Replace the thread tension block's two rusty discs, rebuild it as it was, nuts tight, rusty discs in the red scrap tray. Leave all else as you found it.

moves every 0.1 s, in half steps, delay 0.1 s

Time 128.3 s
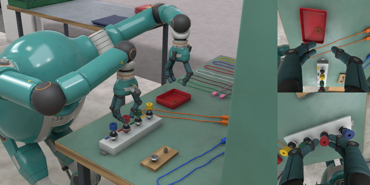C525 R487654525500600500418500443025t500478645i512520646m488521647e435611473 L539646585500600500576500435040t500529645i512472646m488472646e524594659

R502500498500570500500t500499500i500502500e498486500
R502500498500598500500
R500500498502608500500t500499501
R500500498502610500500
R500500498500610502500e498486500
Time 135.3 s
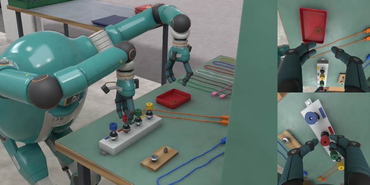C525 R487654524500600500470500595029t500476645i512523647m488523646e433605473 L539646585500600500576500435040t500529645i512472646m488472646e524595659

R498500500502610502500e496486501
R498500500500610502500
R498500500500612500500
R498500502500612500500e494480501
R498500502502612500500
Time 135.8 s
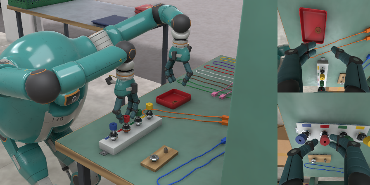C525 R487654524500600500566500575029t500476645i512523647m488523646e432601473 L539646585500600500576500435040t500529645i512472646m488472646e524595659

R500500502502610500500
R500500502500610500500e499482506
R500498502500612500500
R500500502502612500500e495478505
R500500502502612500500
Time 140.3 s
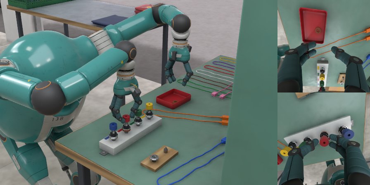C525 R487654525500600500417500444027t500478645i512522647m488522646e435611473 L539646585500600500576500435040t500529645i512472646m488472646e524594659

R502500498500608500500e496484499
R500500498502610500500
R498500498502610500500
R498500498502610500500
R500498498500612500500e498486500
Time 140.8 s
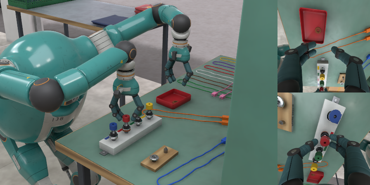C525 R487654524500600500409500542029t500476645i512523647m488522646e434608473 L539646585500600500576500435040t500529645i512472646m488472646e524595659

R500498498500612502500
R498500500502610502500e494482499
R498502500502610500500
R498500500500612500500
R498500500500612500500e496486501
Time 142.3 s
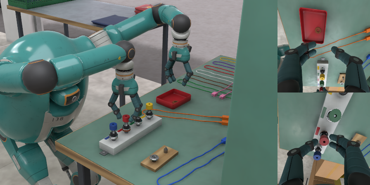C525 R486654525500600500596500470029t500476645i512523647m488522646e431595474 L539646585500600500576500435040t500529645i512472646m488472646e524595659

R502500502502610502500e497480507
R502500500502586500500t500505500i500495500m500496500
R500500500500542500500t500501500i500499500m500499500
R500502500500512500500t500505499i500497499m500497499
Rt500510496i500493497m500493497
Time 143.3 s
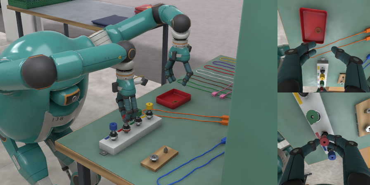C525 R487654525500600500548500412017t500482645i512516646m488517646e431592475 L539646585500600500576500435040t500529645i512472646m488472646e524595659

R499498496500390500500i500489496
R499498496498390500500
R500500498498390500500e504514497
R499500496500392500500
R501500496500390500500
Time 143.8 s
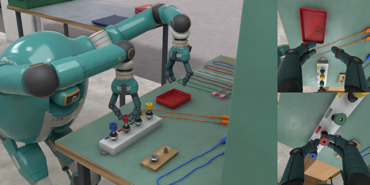C525 R486654525500600500600500503016t500482645i512516646m488516646e431597474 L539646585500600500576500435040t500529645i512472646m488472646e524595659

R501498496498390500500
R502500498498390500500e502512498
R502500498498390500500
R502498498498392500500
R502498498498392500500e502512498
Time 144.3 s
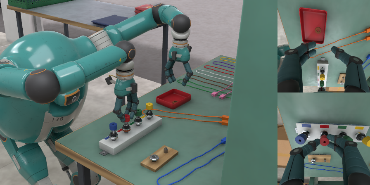C525 R487654524500600500549500587016t500483645i512516646m488516646e432602473 L539646585500600500576500435040t500529645i512472646m488472646e524595658

R502500498500390500500
R502500498500390500500
R502500498498392500500e504510501
R502500500498390498500
R502498500498390498500t500513495
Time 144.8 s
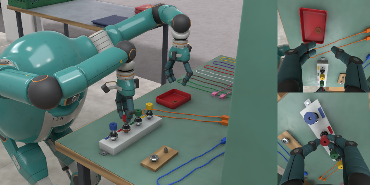C525 R487654524500600501462499592016t500483645i512517646m488517646e434606473 L539646585500600500576500435040t500529645i512472646m488472646e524595659

R502498500498392500500
R502498500498390500500e505504503
R500496500500390500500
R500496500500392498500
R500496500500392498500
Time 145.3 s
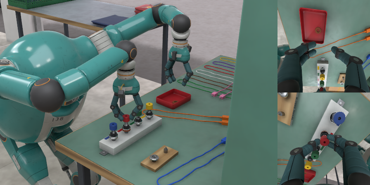C525 R487654525500600500400500505016t500483645i512516646m488517646e435609473 L539646585500600500576500435040t500529645i512472646m488472646e524595659

R500494500498414498500t500512495i500490497m500490496e502502502
R500498500498458500500
hold
R500500498500498500500
hold
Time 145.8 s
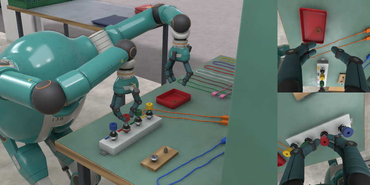C525 R487653525500600500414500449016t500483645i512516646m488517646e435610474 L539646585500600500576500435040t500529645i512472646m488472646e524595659

hold
R500502500t500506498i500495499m500495499
R500504500t500501500i500501500m500500501
Rt500499500i500502500m500502500
Rt500497500i500503500m500503500
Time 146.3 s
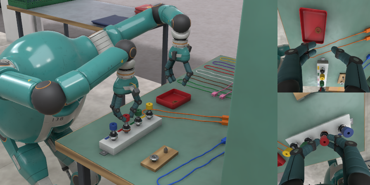C525 R487653525500600500414500449017t500482645i512517647m488517646e435610474 L539646585500600500576500435040t500529645i512472646m488472646e524595659

Rt500496499i500503499m500504499
Rt500496500i500504500
Rt500497500
R500500500500508500500i500503500m500502500
R502500500500546500500t500499500
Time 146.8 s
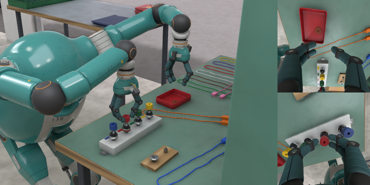C525 R487653525500600500414500449027t500477645i512521646m488521646e435611473 L539646585500600500576500435040t500529645i512472646m488472646e524595659

R502500498500584500500t500499500
R500500498502602500500e496486499
R500500498502608500500
R500500498502608500500
R500502498500608502500
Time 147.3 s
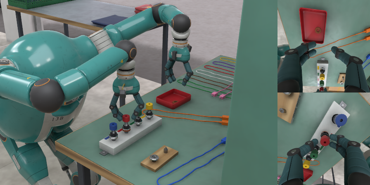C525 R488653524500600500400500508029t500476645i512523646m488522646e434608473 L539646585500600500576500435040t500529645i512472646m488472646e524594659

R498500498500608500500e498486498
R498500500500608500500
R498500500502606500500e494482499
R498500500502608500500
R498498498500608500500
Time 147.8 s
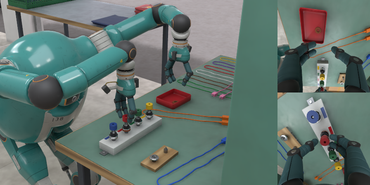C525 R487654524500600500463500593029t500476645i512523646m488522646e433605473 L539646585500600500576500435040t500529645i512472646m488472646e524595659

R498500500500608500500
R500500500502606500500e494484499
R498500500502606500500t500504500i500496500m500497500
R498500500502608500500t500505500m500496500
R498500502500600500500i500496500
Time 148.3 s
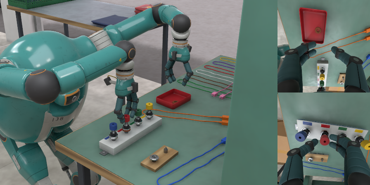C525 R487654524500600500549500587029t500476645i512523646m488522646e432601473 L539646585500600500576500435040t500529645i512472646m488472646e524595659

R500500500500564502500t500505500i500496500m500496500e499484504
Rt500501500i500500501m500501500
R500500500500504500500t500505498i500496499m500497499
Rt500509496i500492497m500494498
Rt500506498i500494498m500496499
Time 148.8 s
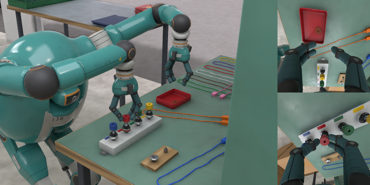C525 R486654524500600500589500545020t500482645i512520647m488518646e432599473 L539646585500600500576500435040t500529645i512472646m488472646e524595659

R500500500500492500500t500506498i500493498m500495499
R500500500500456500500t500507497i500492497
R502500498500416500500t500508497m500494498
R502500498500396500500t500509497i500491497
R502500500500394500500t500510496i500490496m500493497e504514499
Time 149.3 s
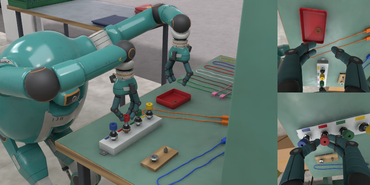C525 R487654524500600500570500571017t500484644i512518646m488516646e432601473 L539646585500600500576500435040t500529645i512472646m488472646e524595659

R502500500500394500500t500512495i500489496m500492497
R502500500498392500500i500488496m500491497
R502500500498392500500t500513495i500488496e504510501
R502500500500394500500
R500500500500394498500
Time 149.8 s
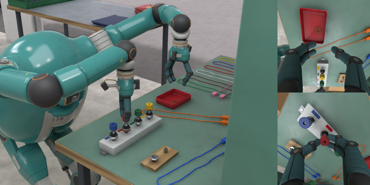C525 R487653524500600500488500599016t500484644i512518646m488516645e433605473 L539646585500600500576500435040t500529645i512472646m488472646e524595659

R500500500500392498500
R500500500498392500500e505504503
R502498500498392500500
R500496500498394500500
R500498500500394500500
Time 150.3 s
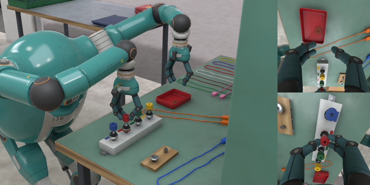C525 R488653525500600500406500535015t500484644i512518646m488516645e434608473 L539646585500600500576500435040t500529645i512472646m488472646e524594659

R500498500500392500500
R500498500500400500500e502504502
R500498498498438498500
R500498498498478498500
R500500498500496500500
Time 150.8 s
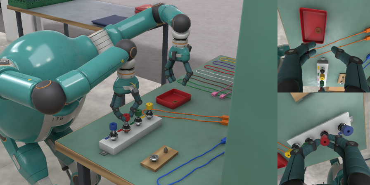C525 R487653525500600500412500452015t500484644i512518646m488516645e435610474 L539646585500600500576500435040t500529645i512472646m488472646e524594659

hold
hold
R502486498
R500474498500504500500
R493472503500512500500
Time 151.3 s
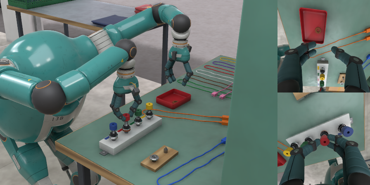C525 R487652525500600500414500450015t500484644i512518646m488516645e435610474 L539646585500600500576500435040t500529645i512472646m488472646e524594659

R484480513500524500500t500508497i500491497m500495498e494468501 Le500500498
R474490523500538500500e490458502
R465496531500550500500e490466500
R461500532500556500500
R462500534500560500500t500509497m500494498
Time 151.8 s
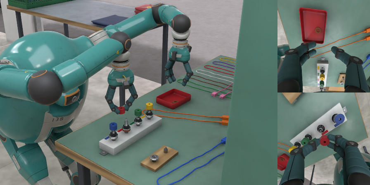C525 R483648528500600500405500470016t500484645i512518646m488516645e433602474 L539646585500600500576500435040t500529645i512472646m488472646e524594659

R462502534502560500500t500511496i500489497m500493498
R462504534502560500500t500512495i500488496m500491497
R464522527500560502500t500513495e498490502
R473544521500560502500t500514495i500487495m500490497e502502502
R484568513502554500500m500491497e504520497
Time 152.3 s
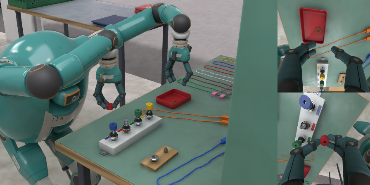C525 R473648537501600500403501525016t500484645i512518646m488515645e433599474 L539646585500600500576500435040t500529645i512472646m488472646e524594659

R493584505502546500500t500511496i500489496m500492498e509544496
R498578500500536502500t500509497i500491497m500494498e511552494
R500562500500526500500
R500546500500514500500t500509497
R500532500t500507498i500493498m500496499
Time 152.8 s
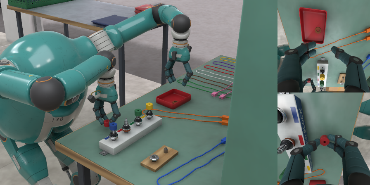C525 R469668540500600500423500564016t500484645i512518646m488516646e435608473 L539646585500600500576500435040t500529645i512472646m488472646e524595659

R500520500t500502499i500498499m500499499
R500510500t500499500i500501500m500501500
R500504500t500498500i500502500m500502500
Rt500497500i500503500m500503500
Rt500496500i500504500m500505500
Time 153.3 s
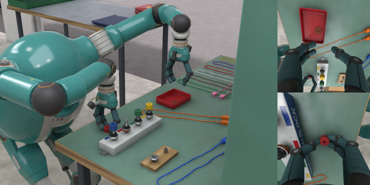C525 R469673540500600500424500565019t500482645i512519646m488517646e435611473 L539646585500600500576500435040t500529645i512472646m488472646e524595659

Rt500492500i500507500m500508501
Ri500505500
hold
Rt500496500i500503500m500504500
Ri500502500
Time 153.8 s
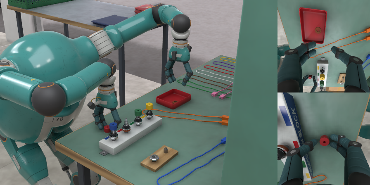C525 R469673540500600500424500565033t500474646i512525646m488524646e435611473 L539646585500600500576500435040t500529645i512472646m488472646e524595659

hold
R500498500
R500496500
R500484500
R500470500
R500446500
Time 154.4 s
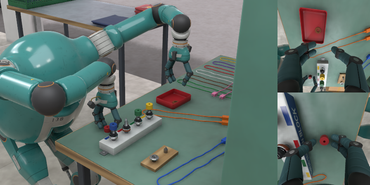C525 R469672540500600500424500565039t500471646i512527646m488527646e435610473 L539646585500600500576500435040t500529645i512472646m488472646e524595659

R502426500
R505414495
R514414487e489452504
R537436469e487468498
R559466448e493490497
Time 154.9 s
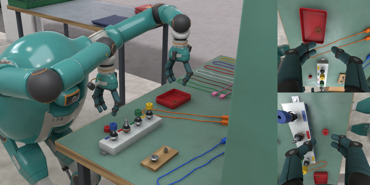C525 R471653538500600500424500566039t500471646i512527646m488527646e433600474 L539646585500600500576500435040t500529645i512472646m488472646e524594659

R572492438500500500500e497508494
R570508440e501516496
R546536461e506524497
R519556482
R505556495
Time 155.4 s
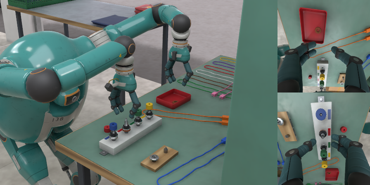C525 R486650525500600500424499566039t500471646i512527646m488527646e433602474 L539646585500600500576500435040t500529645i512472646m488472646e524594659

R500546500
R500536502
R500528502
R500516500
R500506500
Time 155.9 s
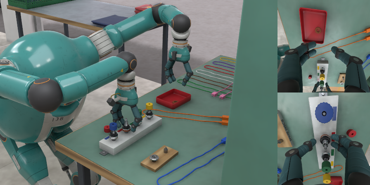C525 R487663524500600500424500565039t500471646i512527646m488527646e434608472 L539646585500600500576500435040t500529645i512472646m488472646e524594659

hold
hold
R498500502t500503500i500498500m500498500
Rt500504499
R498500502t500503500i500497500m500497500
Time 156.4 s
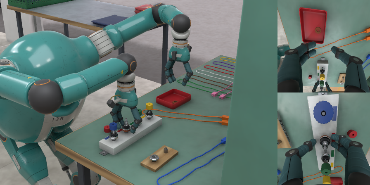C525 R487664524500600500424500565037t500472646i512527646m488527646e434609472 L539646585500600500576500435040t500529645i512472646m488472646e524594659

Rt500505500i500495500m500496500
Rm500496500
Rt500505500i500495500m500496500
Rt500505500i500495500m500496500
Ri500495500m500496500
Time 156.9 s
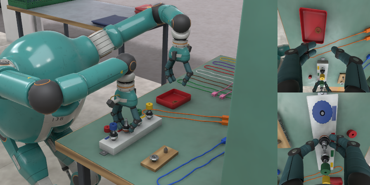C525 R487664525500600500424500565026t500478645i512521646m488522646e434609472 L539646585500600500576500435040t500529645i512472646m488472646e524594659

Rt500501500i500499500m500500501
Rt500505498i500497499m500497499
Rt500509497i500494498m500494498
Rt500512495i500492497m500492497
Rt500511496i500492497
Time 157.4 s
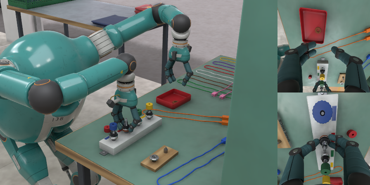C525 R487664525500600500424500565022t500481645i512519646m488520646e434609472 L539646585500600500576500435040t500529645i512472646m488472646e524594659

Rt500511496i500491497m500491497
hold
hold
R500496500
R500490500
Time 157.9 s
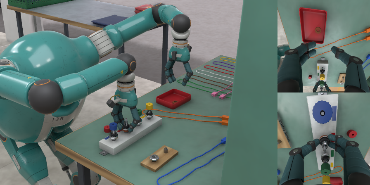C525 R487664525500600500424500565021t500481645i512519646m488519646e434609472 L539646585500600500576500435040t500529645i512472646m488472646e524594659

R500482500
R500478500
R500484500
hold
hold
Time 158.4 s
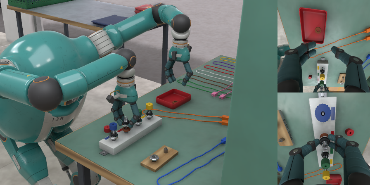C525 R487660524500600500424500565021t500481645i512519646m488519646e433607473 L539646585500600500576500435040t500529645i512472646m488472646e524594659

hold
R500484500 L487500484
R500466500 L471500465
R498456500 L453500446
R496456499e494472503 L442500431
R487460496e487470498 L432500421
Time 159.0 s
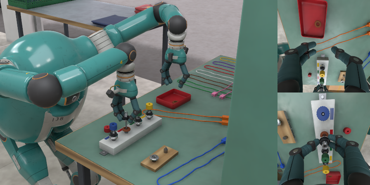C525 R487654524500600500424500565021t500481645i512519646m488519646e433604473 L533646578500600500576500435040t500529645i512472646m488472646e526592653

R474466491 L430500418e519474415
R450480483 L427502414e515476408
R430494476 L427502414e506472403
R417500471 L429500416
R415500469 L427500416
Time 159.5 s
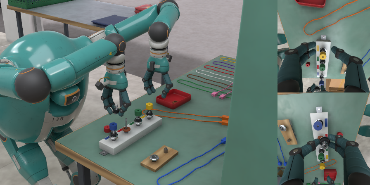C525 R477647521500600500424500565021t500481645i512519646m488519646e425599468 L514647556500600500576500435040t500529645i512472646m488472646e530584629

R415500471 L429500416
R415500471 L429502416e477478397
R422500474 L429504416
R430500476 L432510421
R444500482 L453534444
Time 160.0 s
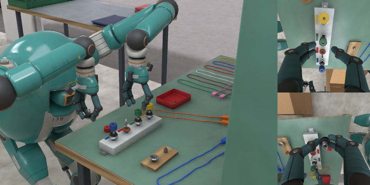C525 R454647513501600500424501565021t500481645i512519646m488519646e405599458 L495647532500600500576500435040t500529645i512472646m488472646e525578600

R461500485 L476558470498500498500
R480500493 L494560489
R494498499e490492500 L499548496
L500540500e502512491
R500500500 L500534502e500508492
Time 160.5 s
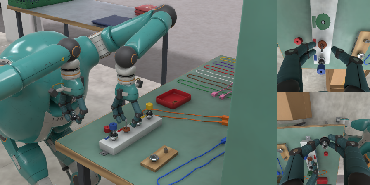C525 R445647510500600500424500565021t500481645i512519646m488519646e395599456 L488660524501600500576499435040t500529645i512472646m488472646e523582588

L502520500
hold
Rt500511496i500491497m500492498 L500500500
hold
hold
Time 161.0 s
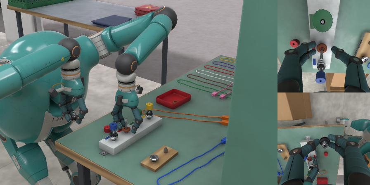C525 R445647510500600500424500565021t500481645i512519646m488520646e395599456 L488665524500600499576499435040t500529645i512472646m488472646e524584587

hold
L498504500i500501500
L496506501t500496500i500503500m500503500
L496504501t500493500i500507500m500507500
Lt500489500i500511500m500511500
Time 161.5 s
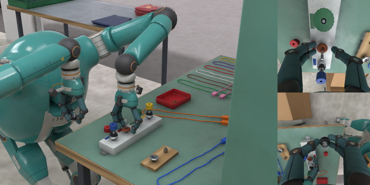C525 R445647510500600500424500565021t500481645i512519646m488520646e395599456 L487665524500600499576499435039t500528645i512473646m488472646e524584587

Lt500498500i500501500m500501500
Lt500496499i500504499m500503499
Lt500492497i500506498m500506498
Lt500488496i500510497m500510497
Lm500509498
